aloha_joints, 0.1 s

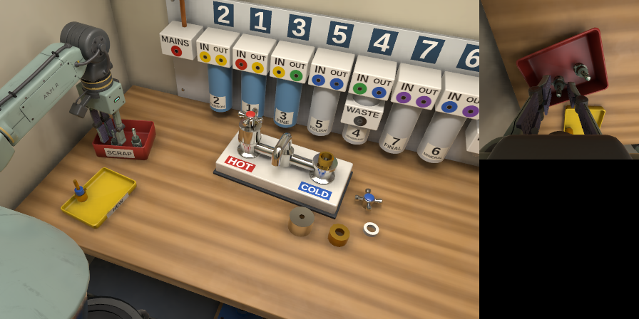R joints -75 103 81 80 -101 -100 -1, 704 322 53, 0 0 -100, -11 -99 0, 30. Torso joints 583. Camera 154 -195 689, 65 23 -72, 34 -94 1
[-1.312, 1.795, 1.420, 1.395, -1.767, -1.754, -0.012, 0.25, 0.583]

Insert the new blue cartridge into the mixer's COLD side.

[-1.299, 1.829, 1.385, 1.355, -1.788, -1.801, -0.012, 0.25, 0.583]
